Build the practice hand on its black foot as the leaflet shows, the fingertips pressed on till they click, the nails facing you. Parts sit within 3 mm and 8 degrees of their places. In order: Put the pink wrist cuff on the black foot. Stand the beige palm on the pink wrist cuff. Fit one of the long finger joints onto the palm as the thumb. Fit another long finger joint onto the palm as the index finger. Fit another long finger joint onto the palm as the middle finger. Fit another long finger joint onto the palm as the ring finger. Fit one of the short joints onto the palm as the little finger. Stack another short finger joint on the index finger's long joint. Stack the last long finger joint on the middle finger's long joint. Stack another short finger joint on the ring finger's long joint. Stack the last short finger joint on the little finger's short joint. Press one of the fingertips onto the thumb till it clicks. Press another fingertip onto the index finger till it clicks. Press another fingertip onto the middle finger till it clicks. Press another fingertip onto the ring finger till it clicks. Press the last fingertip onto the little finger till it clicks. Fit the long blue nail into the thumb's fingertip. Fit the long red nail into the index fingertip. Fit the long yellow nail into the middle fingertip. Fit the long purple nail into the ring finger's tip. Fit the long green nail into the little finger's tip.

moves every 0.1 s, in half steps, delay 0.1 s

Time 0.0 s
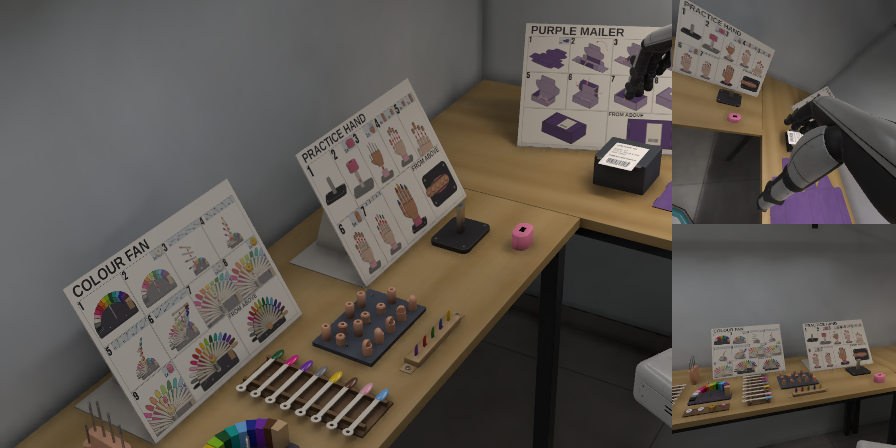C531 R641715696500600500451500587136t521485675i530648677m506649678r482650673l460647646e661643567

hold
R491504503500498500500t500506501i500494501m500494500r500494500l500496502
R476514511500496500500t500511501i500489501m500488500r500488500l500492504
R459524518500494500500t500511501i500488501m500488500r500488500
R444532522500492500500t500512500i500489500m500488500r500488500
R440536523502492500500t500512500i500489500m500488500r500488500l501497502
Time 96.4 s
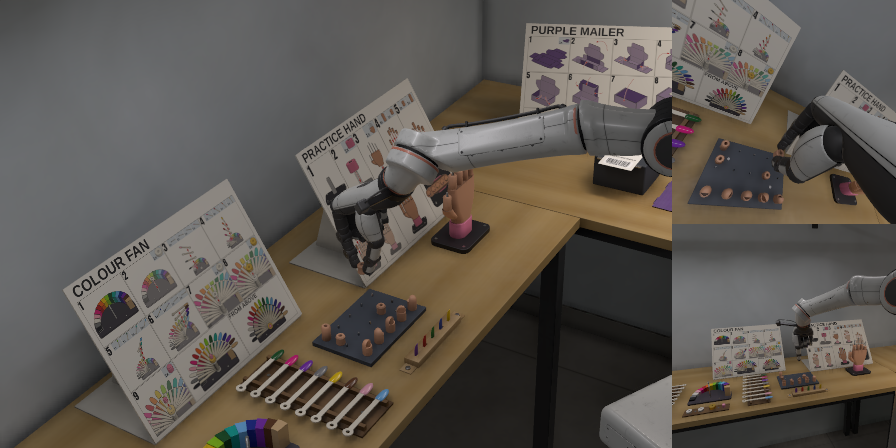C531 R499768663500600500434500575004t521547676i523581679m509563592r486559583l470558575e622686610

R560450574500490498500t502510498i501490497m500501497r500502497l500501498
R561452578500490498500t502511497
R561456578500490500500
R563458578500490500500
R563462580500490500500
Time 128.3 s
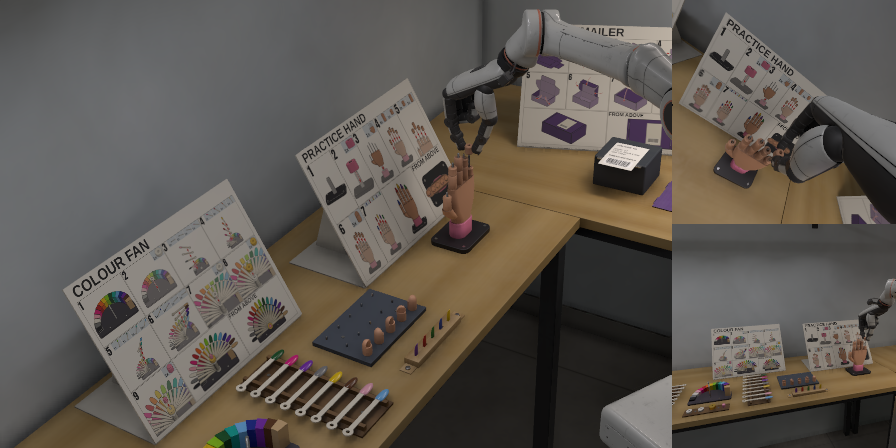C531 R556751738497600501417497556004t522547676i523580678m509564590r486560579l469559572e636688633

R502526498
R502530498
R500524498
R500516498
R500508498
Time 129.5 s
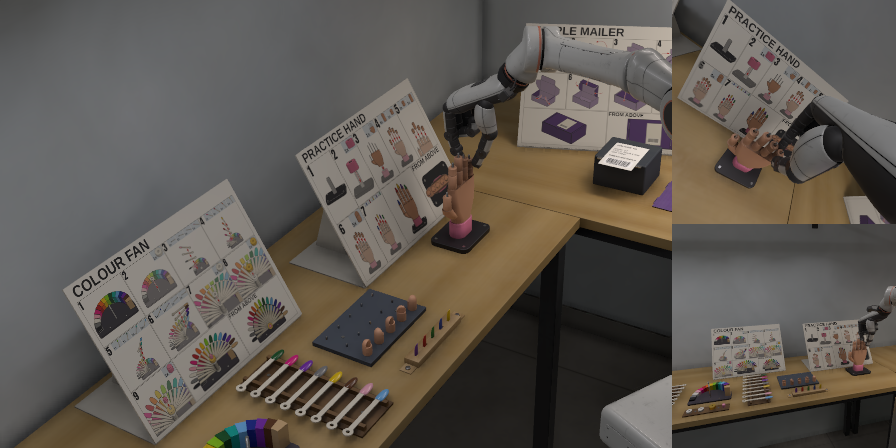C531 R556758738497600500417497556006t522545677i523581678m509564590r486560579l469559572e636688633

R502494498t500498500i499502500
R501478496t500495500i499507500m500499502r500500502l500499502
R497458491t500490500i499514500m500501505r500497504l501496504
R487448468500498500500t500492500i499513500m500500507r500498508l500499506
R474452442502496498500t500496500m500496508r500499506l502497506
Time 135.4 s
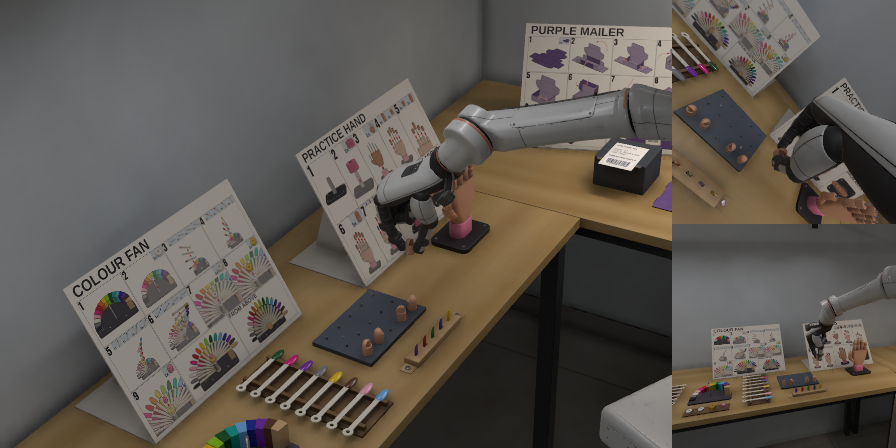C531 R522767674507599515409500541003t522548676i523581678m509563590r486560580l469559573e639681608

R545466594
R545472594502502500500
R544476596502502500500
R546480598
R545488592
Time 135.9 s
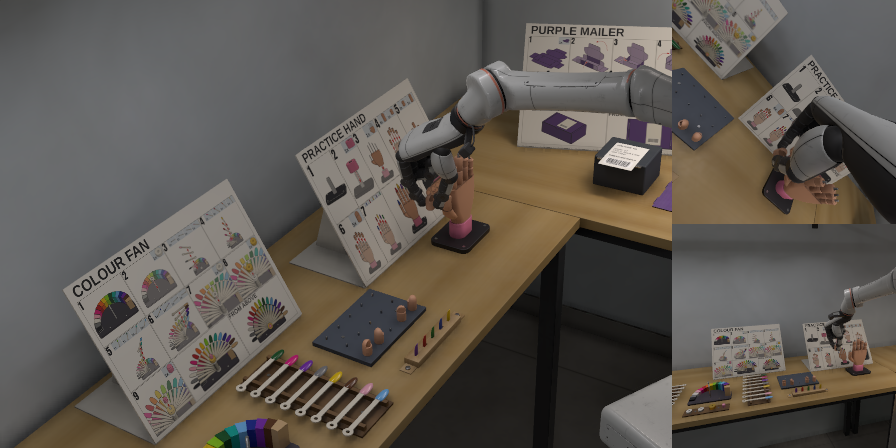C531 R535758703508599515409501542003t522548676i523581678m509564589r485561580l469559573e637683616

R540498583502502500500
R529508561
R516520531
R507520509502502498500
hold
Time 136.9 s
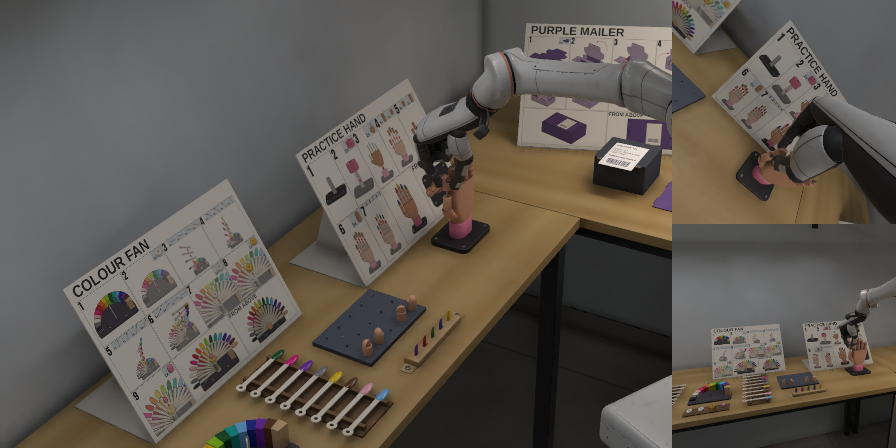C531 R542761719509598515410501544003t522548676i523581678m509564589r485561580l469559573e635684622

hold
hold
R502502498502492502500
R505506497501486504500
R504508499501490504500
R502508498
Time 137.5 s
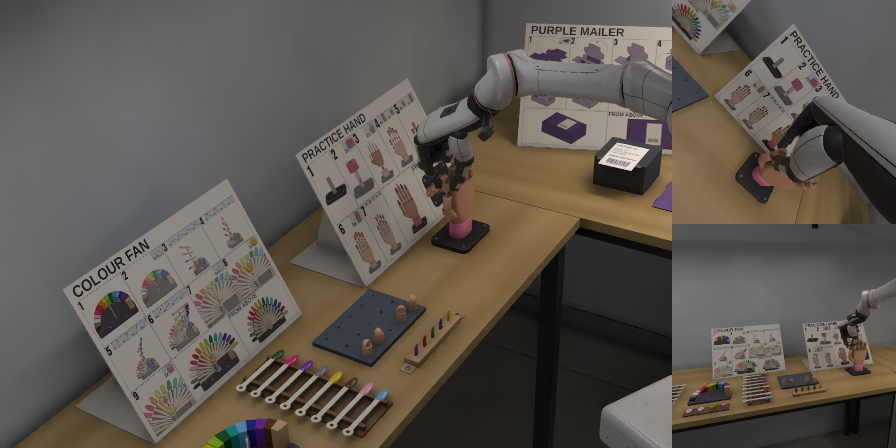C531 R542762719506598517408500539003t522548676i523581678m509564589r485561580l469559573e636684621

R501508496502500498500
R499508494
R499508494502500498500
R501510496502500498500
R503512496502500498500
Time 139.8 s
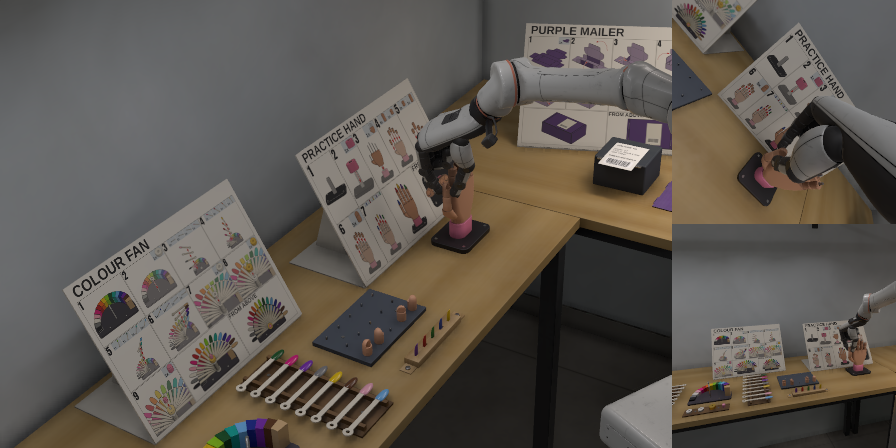C531 R542765719505598517407499537005t522546676i523581678m509564589r485561580l469559573e636684622

Rt500498500i500502500
R502494500t500498500i499502500
R502478498t500494500i498508500m500499502r500499502l500499502
R501460494t500490500i499514500m500500503r500500505l500500504
R490448472498500500500t500492500m500498510r500497508l500498505
R477446448t500496500m500499506r500499505l502497508
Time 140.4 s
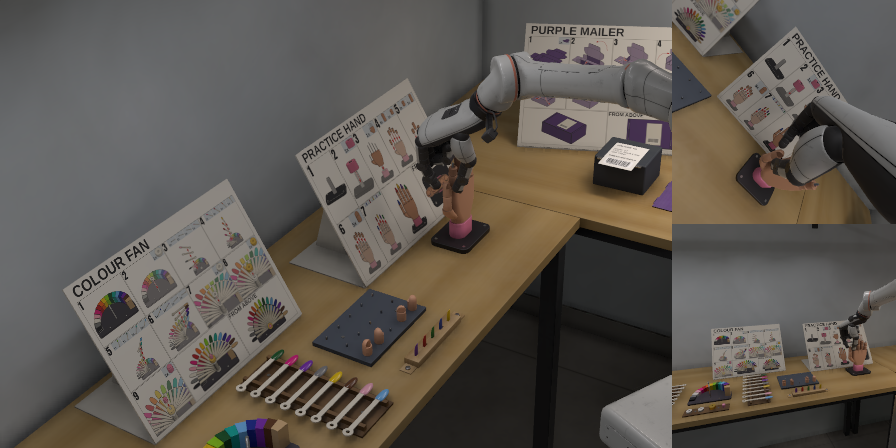C531 R542761718505598517407499537016t521540677i522589678m509563591r485560582l468559574e636684621

R466462428496500501500m499499510r501496506
R460480415496502501500m499500507r501498505l501499505
R459496409496502501500m499500507
R457502407496500501500r500500503l500500502
R457508409494500501500r499501502
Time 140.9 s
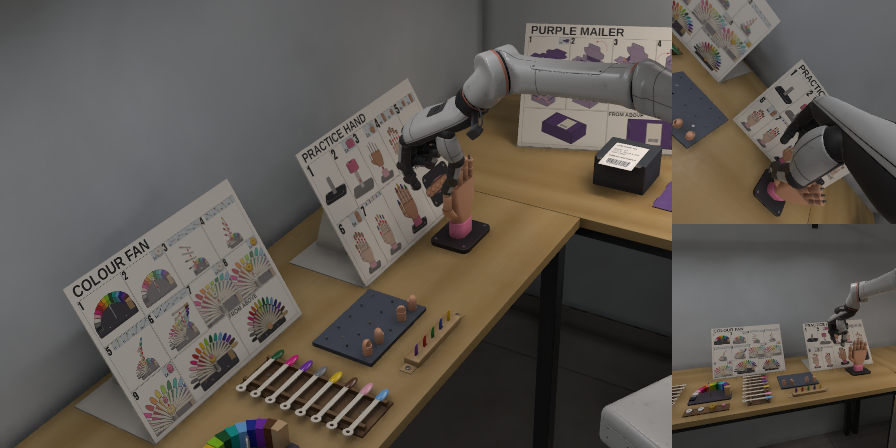C531 R533753699504599514408499538023t521535677i522597678m509561603r486557591l469556583e639682613

R457514409494500501500
R459518411493500503500
R459522411493500503500r500500501
R461526413493500503500
R459528411493500503500
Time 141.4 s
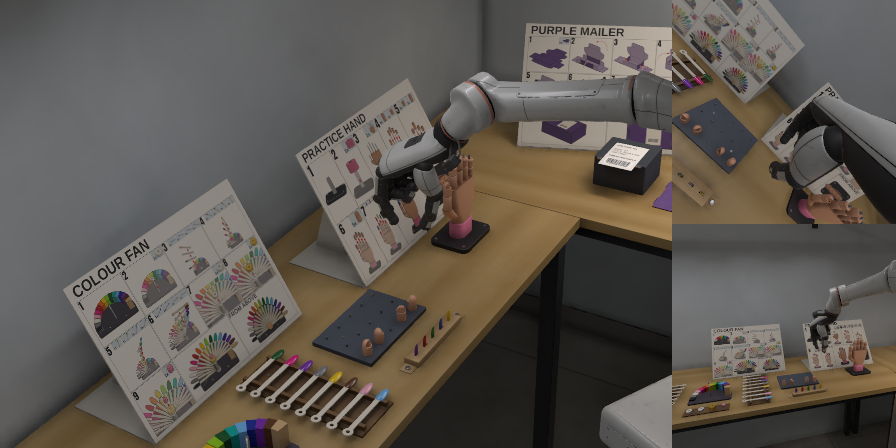C531 R520758674504600509408500539023t521535677i522597678m508561605r486557593l469556584e639681608

R459530413493500503500
R460534415
R462540415494500501500
R462542417493500503500
R464548420493502503500
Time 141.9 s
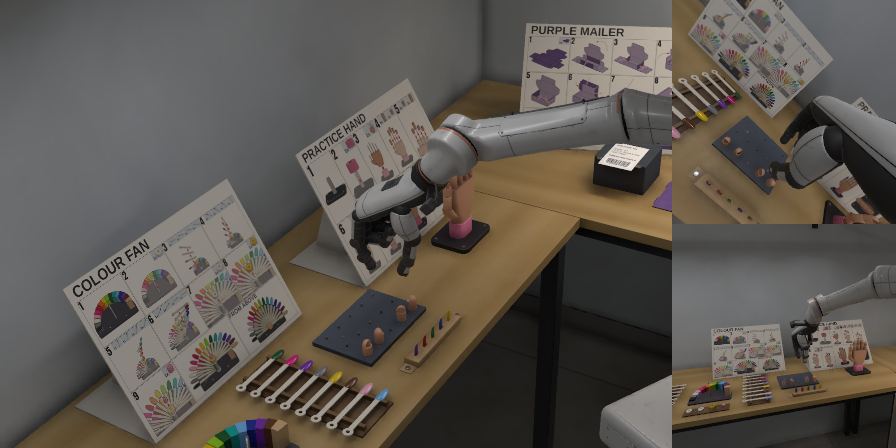C531 R509767650503600505408501539023t521535677i522597678m508561605r486557594l469556584e635682606

R467552426
R471556439495500503500
R479556454
R490546474
R499532492498500502500
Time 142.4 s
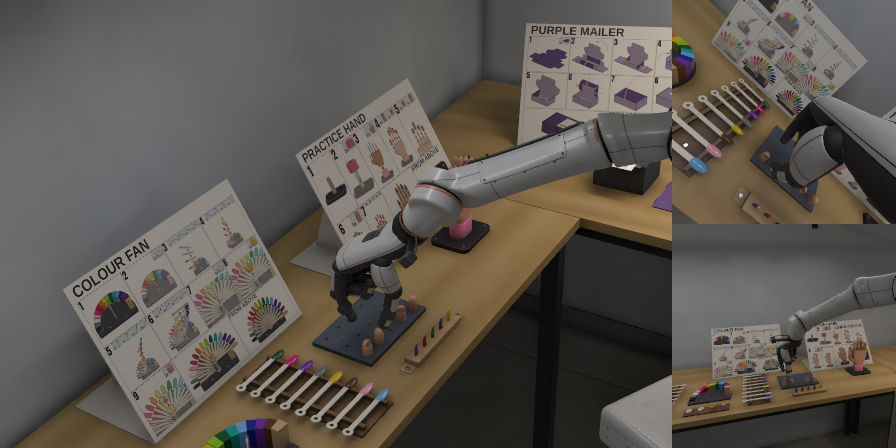C531 R499782632501600501408501540023t521535677i522597678m508561605r486557594l469556584e627684605

R502516500
hold
hold
hold
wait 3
R502510500t500505500i499496500
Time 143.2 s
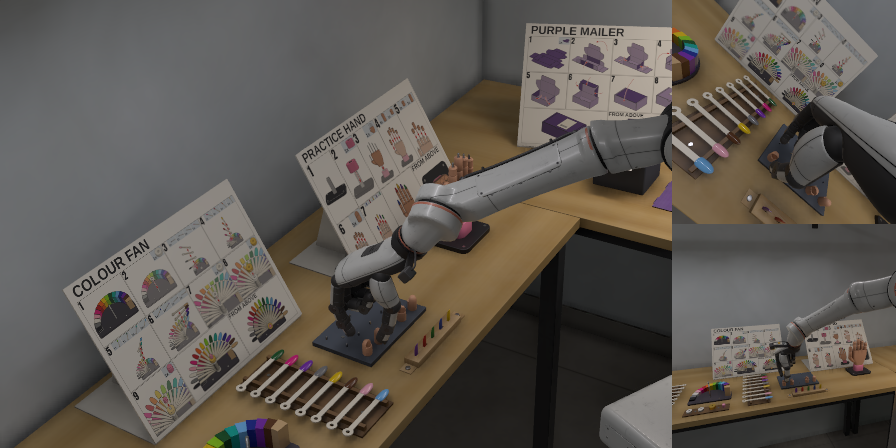C531 R499787631501600500408501540023t521535677i522597678m508561605r486557594l469556584e626684605

R502522500
R502530500
R502526500t500504500i500495500
R502520500t500504500i500495500
R502508500500500500500t500504500i500495500
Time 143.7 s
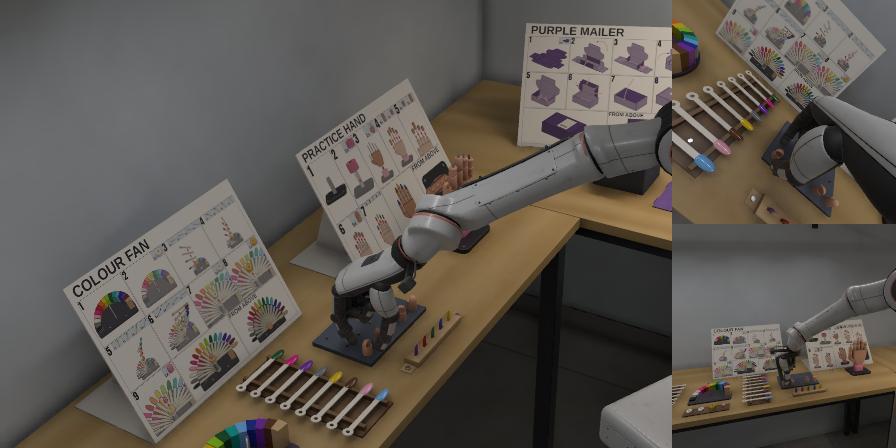C531 R499793631501600500408501540016t521541677i521594678m508561605r486557594l469556584e623685605

R502502500t500504500i501495500
Rt500504500i501495500
Ri501495500m499500501
Rt500504500i501495500
Rt500504500i501495500
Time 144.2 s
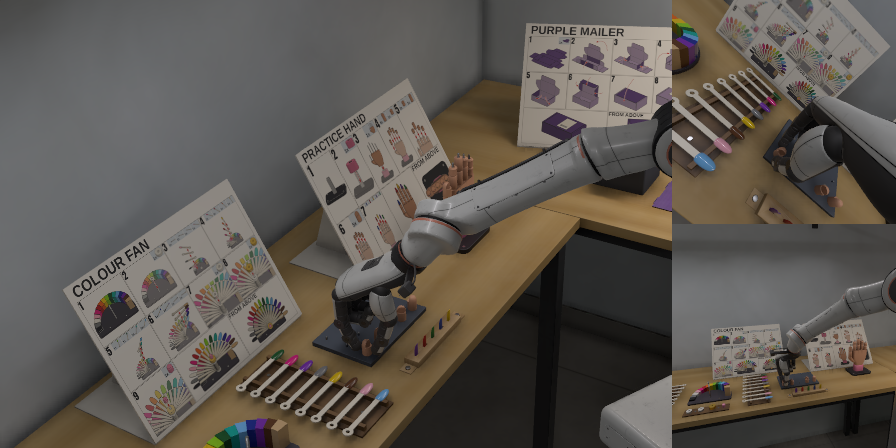C531 R499794631501600500408501540006t522547677i523586678m508562605r486557594l469556584e623685605

Rt500499500i501495500
R502496500t500503499i500496499
R502486500t501509497i501492497m501500496r500500497l501500497
R504470501t501517495i500488495r500500496l501501496
R507448509i501487495m501500495r500500496
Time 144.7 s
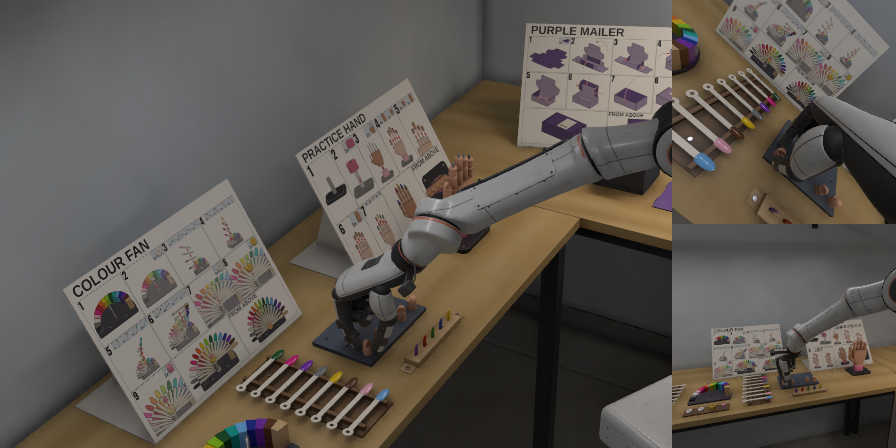C531 R499792631501600500408501540003t522548676i524582678m508562604r486557592l470556583e624685605

R513432522i501486495m501500495r500500496l501501496
R522424540r500500496
R530424557m500500496r500501496l501501497
R536430570m500500496r500501496l500501497
R539438575498502500500
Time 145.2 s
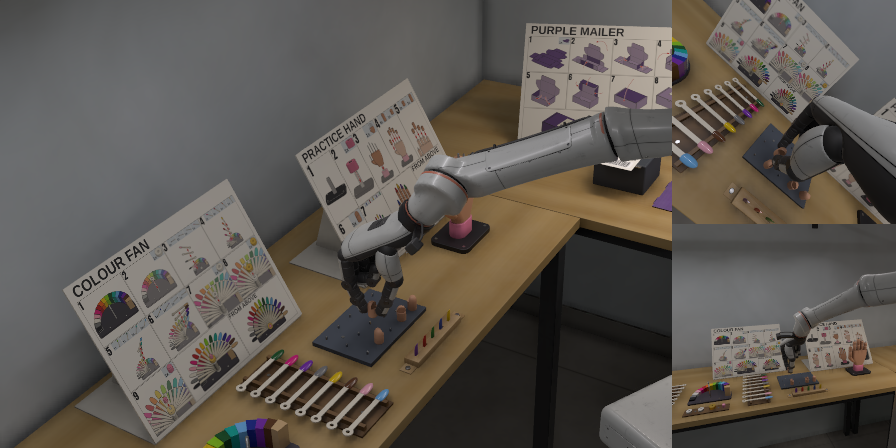C531 R503776639500600500408500540002t521549676i523582678m509562598r486557587l470557578e631683606

R541444579m500500496r500501496l500501497
R542448581m500500496r500501496l500501497
R544452583
R544456583m500501496r499502498l500501498
R544460585502502498500
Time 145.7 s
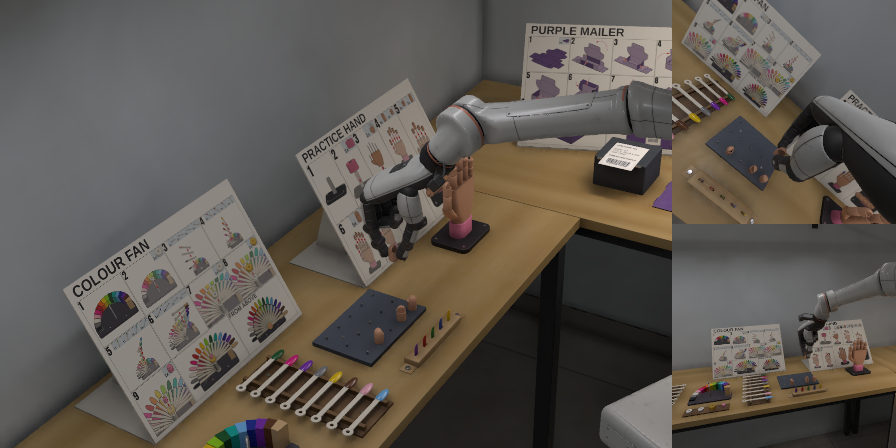C531 R514761661500600499409501541002t521549676i523582678m509562592r486558581l469559573e638681607

R545462588
R546464586m500501499r500502499
R547466588
R547468588500502500500
R547472590
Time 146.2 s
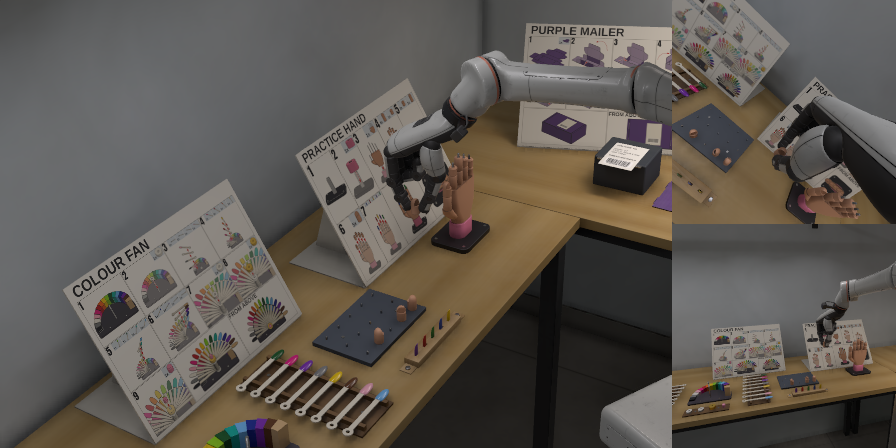C531 R527750687500600499409501542003t521549676i523582678m510564589r486561580l469560572e639682613

R547474590
R547476590
R549478590
R547484588
R542492581502502498500
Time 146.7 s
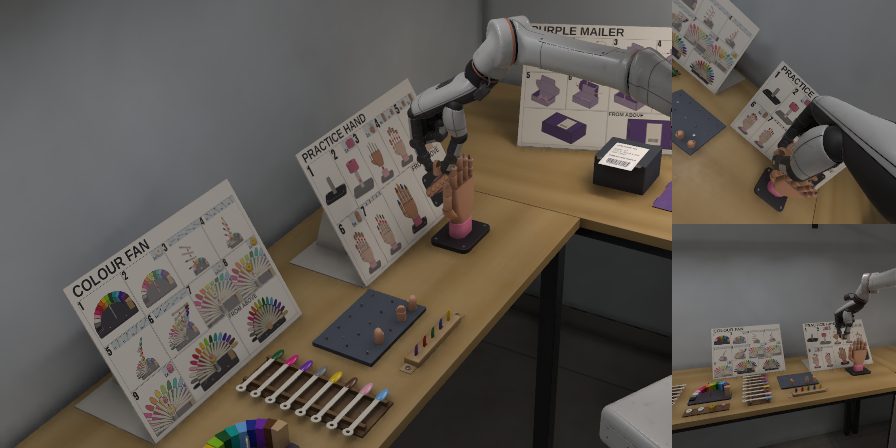C531 R539744709500600499409501542003t521549676i523582678m510564589r486561579l469560572e636684621

R536502568
R524512542
R512520516
R504514503
hold
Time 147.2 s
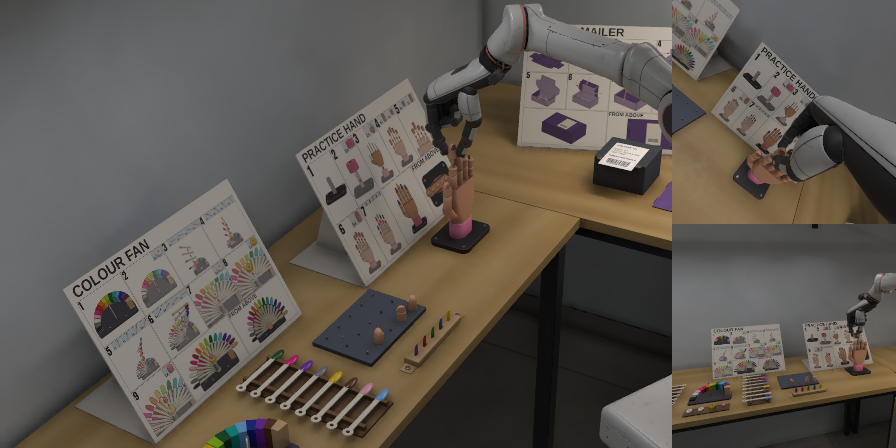C531 R546746724501600499410501543003t521549676i523582678m510564589r486561579l469560572e635687629

hold
hold
hold
hold
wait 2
R504500499499492504500
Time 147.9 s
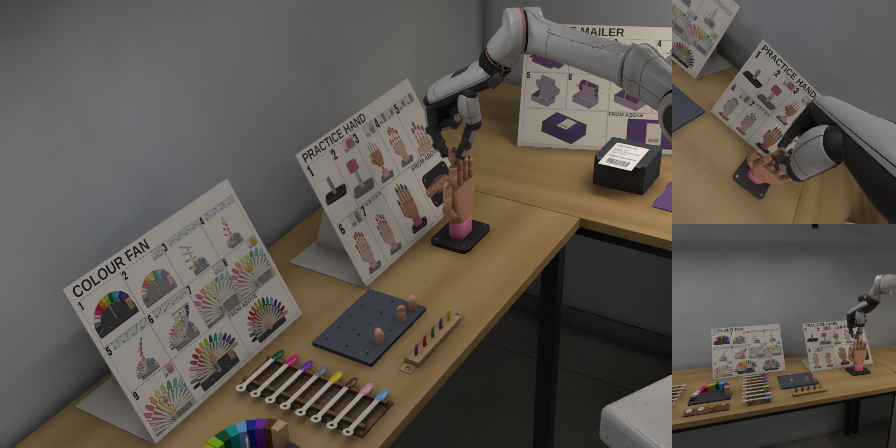C531 R546747724501600500410501543003t521549676i523582678m510564589r486561579l469560572e635687629

R505504497497486506500
R504508499497490504500
R502508498
R502506498
R502508498
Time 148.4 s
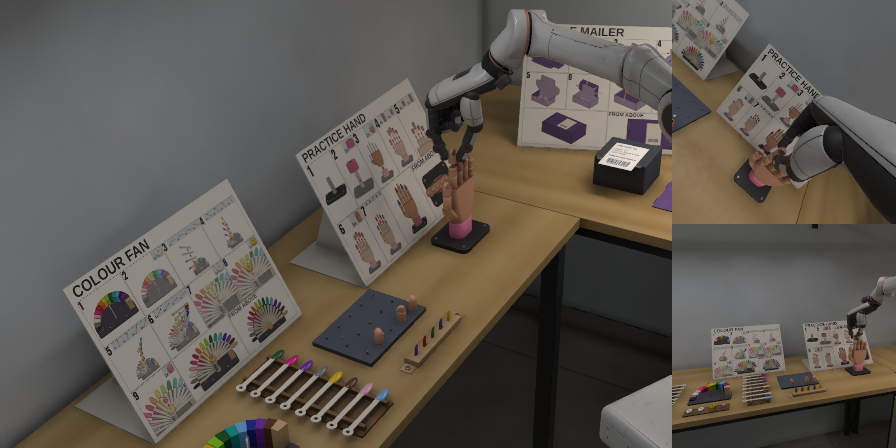C531 R546748724498600499407499536003t521549676i523582678m510564589r486561579l469560572e635687630

R502510498
R502510498
R502512500
R502514500
R502514500
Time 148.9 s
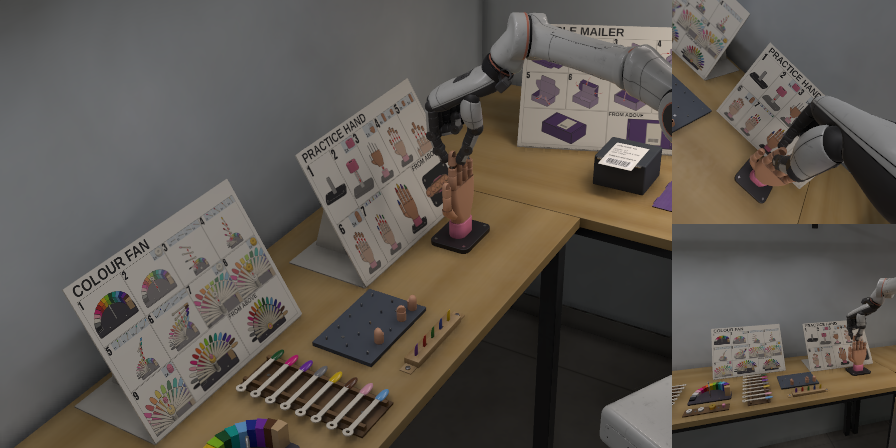C531 R546750724498600499407499537003t521549676i523582678m510564589r486561579l469560572e635687630

R504514499
R502510498
R502512498
hold
hold
R504506501
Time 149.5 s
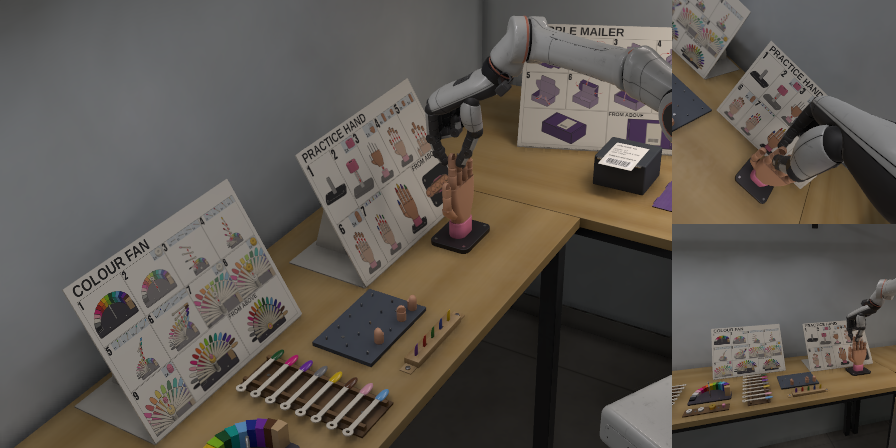C531 R546751724498600499407499537003t521549676i523582678m510564589r486561579l469560572e635687630

R504502501
R504500501
R502498500
hold
hold
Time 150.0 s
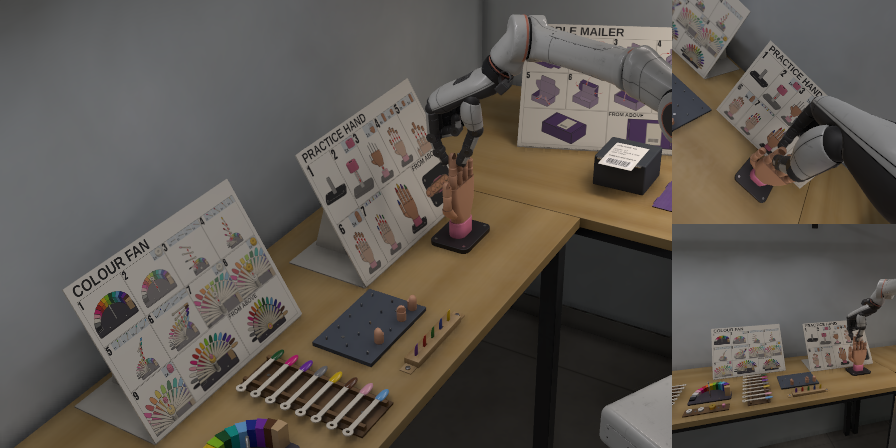C531 R546751724499600498407499537003t521549676i523582678m510564589r486561579l469560572e635687630

hold
Rt501507498i501493498
R502498498t500501500i500499500
Rt500499500i500501500
R502498498t500498500i500501500
Rt500498500i500502500
R502494498t500497500i499503500
R501480494500502500500t501492500i499510500m500497504r500497504l501497503
R496466485500506500500t501490500i499512500m500499505r500496505l500498504
R484472459502514500500m499498511r500497509l501497508
R472490431502522500500r500499506l501499505
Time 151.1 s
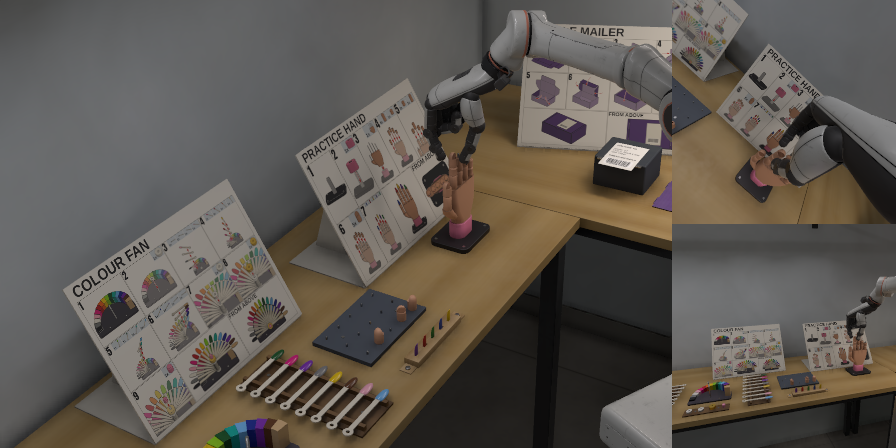C531 R546747723499600498408499539016t521540676i522592678m510562592r486558583l469558575e635687629

R463506411500528500500m500500505l501499503
R461516407500532498500m500500503r500500503l500500502
R461522411500534498500m500500503r500500503l500500502
R462524413500534500500m500499504r500500503l500500502
R464528416500536500500m500500503r500500503l501500502
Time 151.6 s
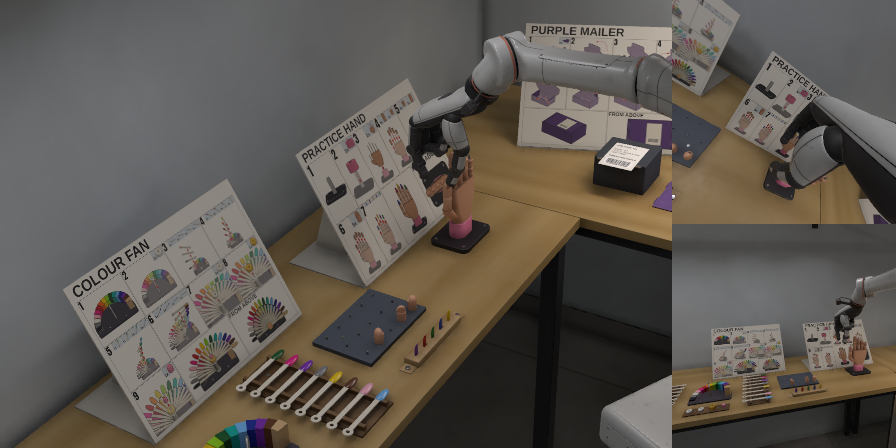C531 R536749701499600499422500562022t521536676i522597678m509561601r486557590l469556581e640682613

R466530418500536498500m500501503l501500502
R466536418500538498500
R464542416500540498500l500499502
R464548416498540498500
R466552420498538498500
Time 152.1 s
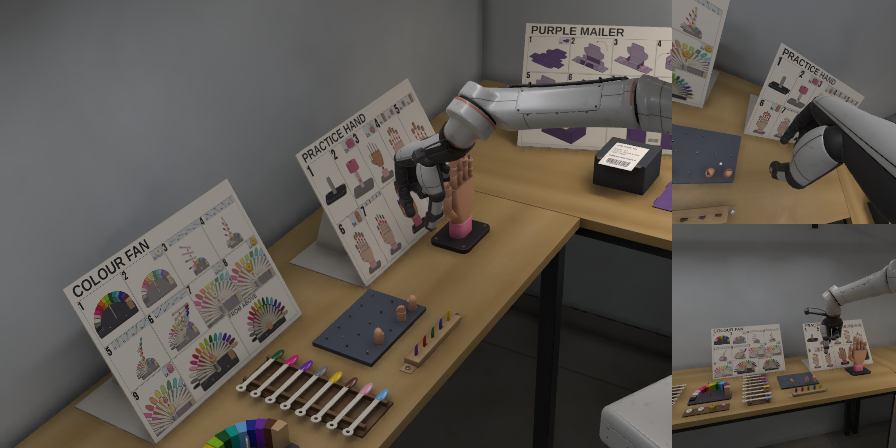C531 R526759678499600500449500586023t521536676i522597678m509562605r486557593l470556584e639681607

R467562422498538498500
R470568429498536498500
R476572444498532498500
R484572461498526500500
R491560476498518500500
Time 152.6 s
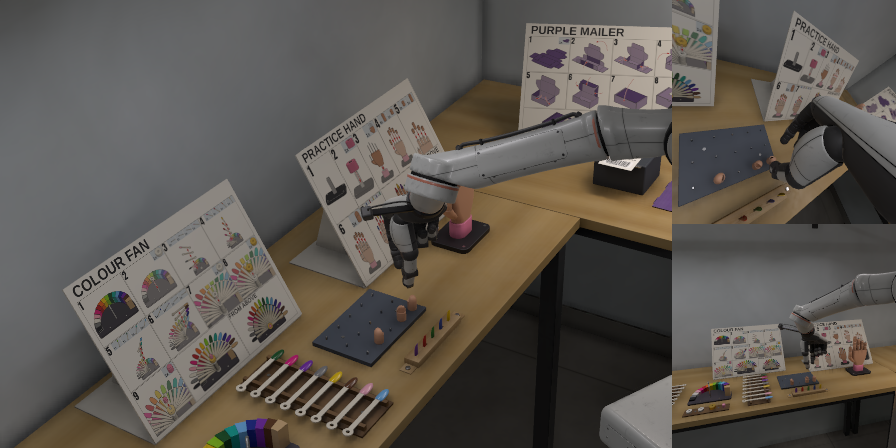C531 R517776659500600500481500598023t521536676i522597678m509562605r486557593l469555585e626684606

R498544490
R500524498498504500500
hold
R502500500500500500500
hold
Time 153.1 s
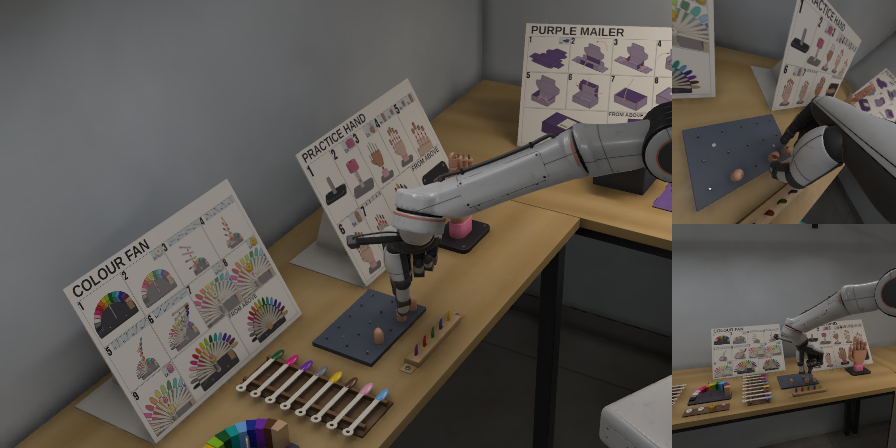C531 R516787656501600500490501600023t521536676i522597678m509562605r486557593l469555585e619687606

hold
hold
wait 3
R502510500t500504500i500494500
R504522501
R504528501t500504500i500494500
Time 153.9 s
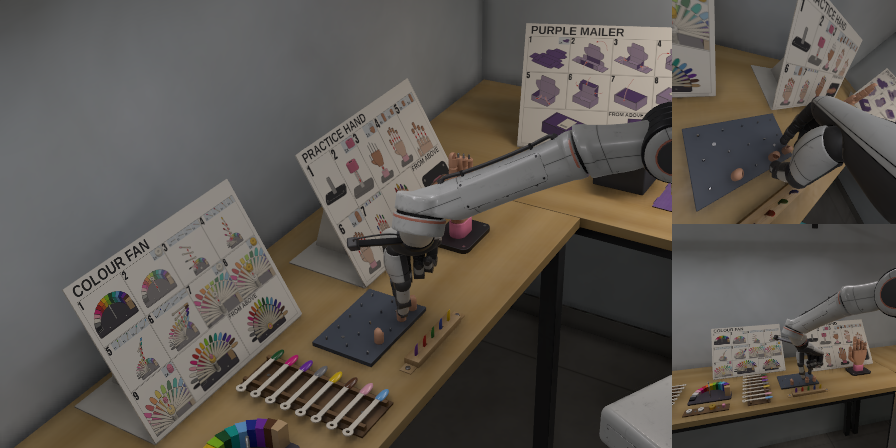C531 R516788656501600500490500600020t521537676i522595678m509562605r486557593l469555585e619687606

R502526500t500504500i500494500
R502518500502500500500i500494500
R502510500t500504500i501493500
Rt500504500i501493500
Rt500504500i501494500
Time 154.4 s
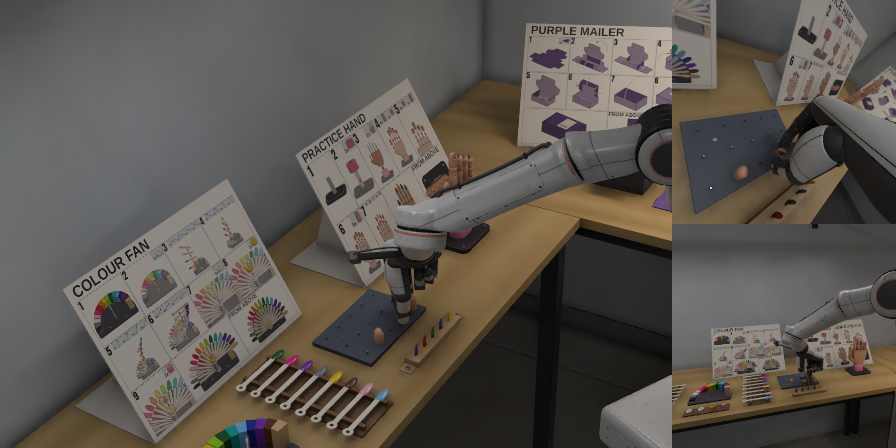C531 R516794656501600500490500600009t522543676i522585679m509562605r486557593l469555585e617688606

Rt500504500i501494500
Rt500499500i500498499
Rt500505499i501493498m500500499r500500499l501500499
Rt501511497i502488496m500499495r500500496l501501496
R502496498t501516496i502485495
